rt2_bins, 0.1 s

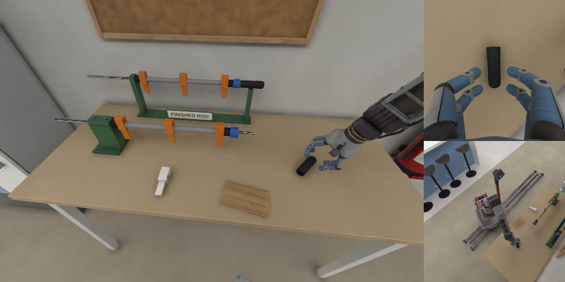R 846 100 71, 10 30 -95, 30 90 31, 45, tips 19 -31 146, 18 30 146, -18 30 146, -18 -30 146. Base. Head 30 44. Camera 292 231 561, 63 35 -69, 49 -87 0

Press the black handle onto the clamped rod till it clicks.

0 129 130 122 128 128 128 164 128 128 128 128 128 128 128 128 128 128 128 128 128 128 128 128 128
